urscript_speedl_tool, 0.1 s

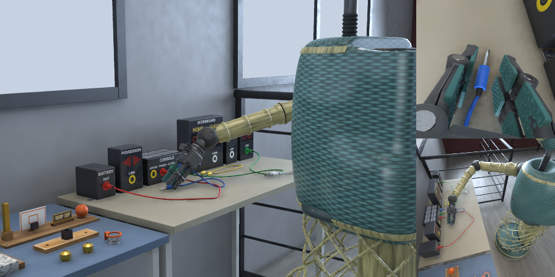R -146 483 2045, -62 68 -39, -53 0 85, 30. Base. Camera 515, 0 15 99, 100 0 0

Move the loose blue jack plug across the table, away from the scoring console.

speedl(in_tool([0.000, 0.000, 0.000, 0.00, 0.00, 0.00]), a=5)
rq_move(255)
set_base([0.000, 0.000, 0.00])
